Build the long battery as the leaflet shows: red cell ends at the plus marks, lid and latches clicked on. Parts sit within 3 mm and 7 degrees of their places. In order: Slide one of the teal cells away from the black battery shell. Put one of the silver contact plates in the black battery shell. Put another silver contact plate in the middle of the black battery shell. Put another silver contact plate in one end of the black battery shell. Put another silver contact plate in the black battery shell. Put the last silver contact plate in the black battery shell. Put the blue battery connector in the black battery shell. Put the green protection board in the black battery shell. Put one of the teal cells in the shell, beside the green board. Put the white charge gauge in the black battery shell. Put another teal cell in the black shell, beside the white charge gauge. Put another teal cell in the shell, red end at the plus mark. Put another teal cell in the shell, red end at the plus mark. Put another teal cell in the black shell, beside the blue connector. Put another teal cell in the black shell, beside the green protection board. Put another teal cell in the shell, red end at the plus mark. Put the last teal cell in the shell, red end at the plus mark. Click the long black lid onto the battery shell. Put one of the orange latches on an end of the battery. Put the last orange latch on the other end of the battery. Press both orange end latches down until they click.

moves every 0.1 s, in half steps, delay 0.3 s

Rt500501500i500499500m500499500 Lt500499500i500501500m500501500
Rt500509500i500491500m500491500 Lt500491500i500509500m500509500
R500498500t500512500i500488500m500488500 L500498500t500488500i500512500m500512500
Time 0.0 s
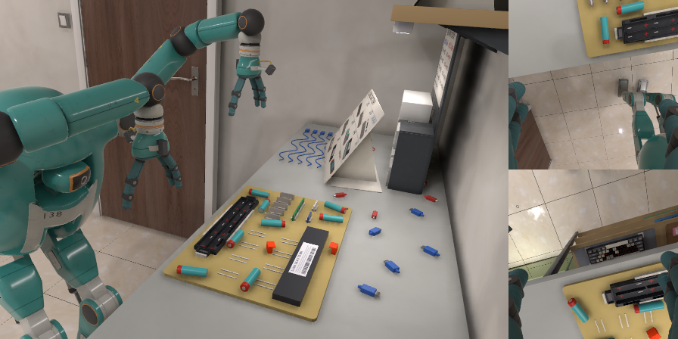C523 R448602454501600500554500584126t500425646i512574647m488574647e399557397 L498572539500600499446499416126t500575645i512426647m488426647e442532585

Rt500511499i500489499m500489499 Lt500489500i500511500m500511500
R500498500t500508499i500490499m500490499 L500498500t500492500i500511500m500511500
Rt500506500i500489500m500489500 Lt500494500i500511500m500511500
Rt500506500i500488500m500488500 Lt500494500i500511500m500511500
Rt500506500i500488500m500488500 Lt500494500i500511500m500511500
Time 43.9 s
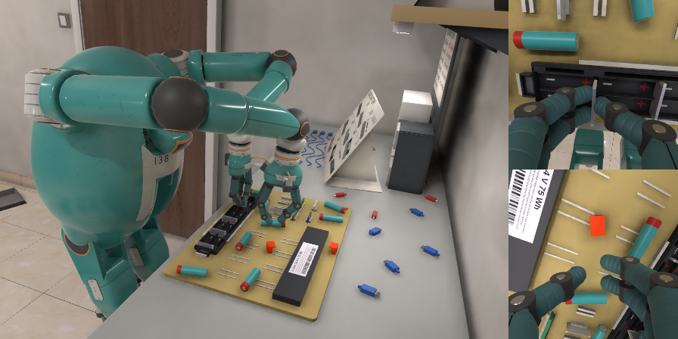C523 R526618463492600501400492504013t500484645i512515647m488515646e474543415 L497627495504600509466510406000t500508644i512493646m488493646e521543555

R524508506499518498500
hold
R502500499499500498500
hold
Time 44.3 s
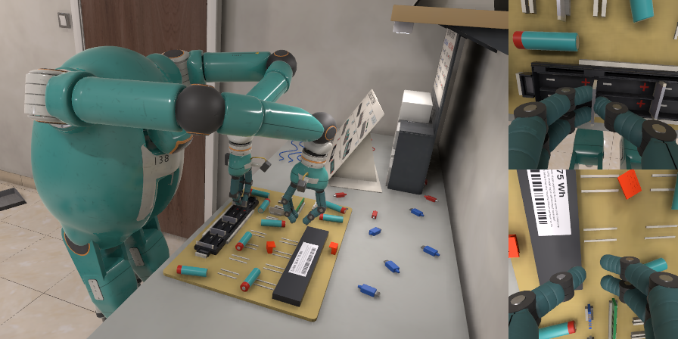C523 R537620467493600503406492534013t500484645i512515647m488515646e479547426 L497627495504600509466510406000t500508644i512493646m488493646e521543555

hold
L502506499501500502500
L502510499499500503500
L502510499
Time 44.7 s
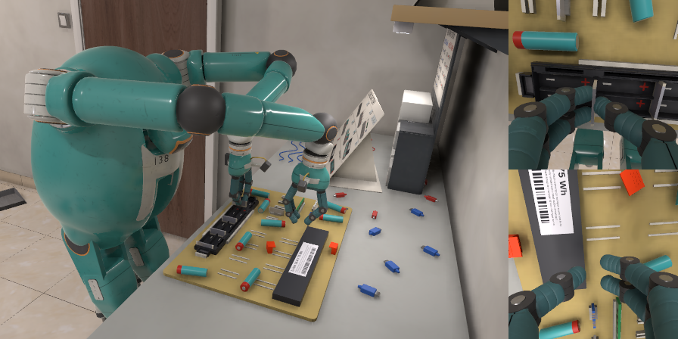C523 R538620467493600503406493534013t500484645i512515647m488515646e479547426 L497627495504600509466510406000t500508644i512493646m488493646e521543555

L502508499
L500508500
L500508500
L500508500
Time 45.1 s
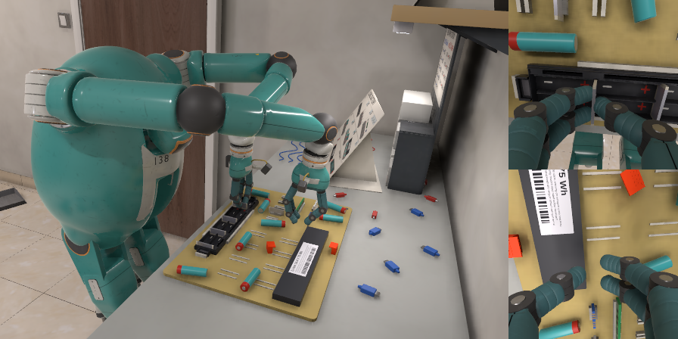C523 R538620466493600503406493534013t500484645i512515647m488515646e479547426 L497629495502600508466509406000t500508644i512493646m488493646e521544556

L500506500
hold
L500502500
hold
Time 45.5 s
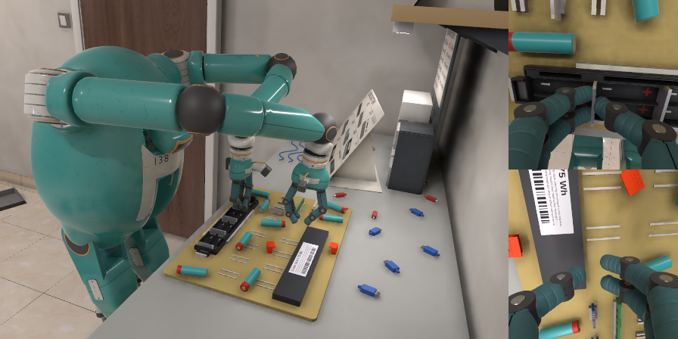C523 R538620466493600503406493534013t500484645i512515647m488515646e479547426 L497630495502600508466509406000t500508644i512493646m488493646e521545555

hold
Lt500493497i500506498m500506498
Lt500501500i500501500m500501500
L499500498t500502500i500499500m500499500
hold
L499496498
L500488500t500501500i500498500m500498500
L503478501t500503500i500496500m500496500e498478501
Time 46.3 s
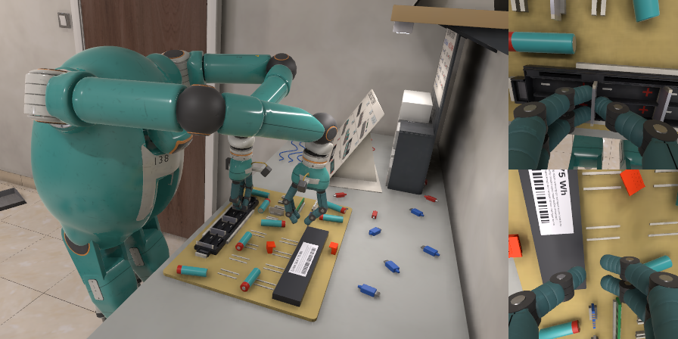C523 R538620466493600503406493534013t500484645i512515647m488515646e479547426 L497630495502600508466509406001t500510645i512492646m488492646e521545555

L506468500t500504500
L515468501i500496500m500496500
L528476501t500503501i500497500m500497500
L547486502
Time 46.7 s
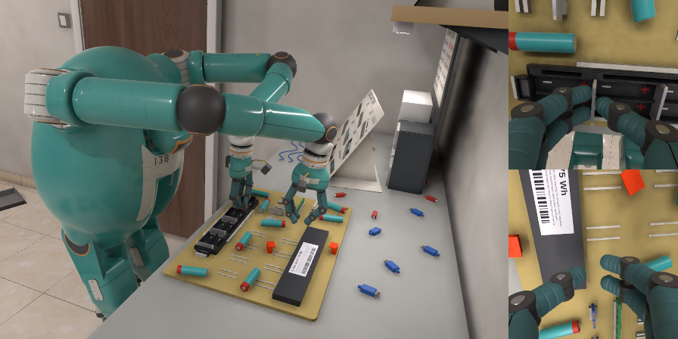C523 R538620466493600503406493534013t500484645i512515647m488515646e479547426 L497627495503600508466509406005t500512645i512489646m488489646e521541556

L571496502i500498500m500498500
L582504502t500501500
L580510503501500497500
L566514502
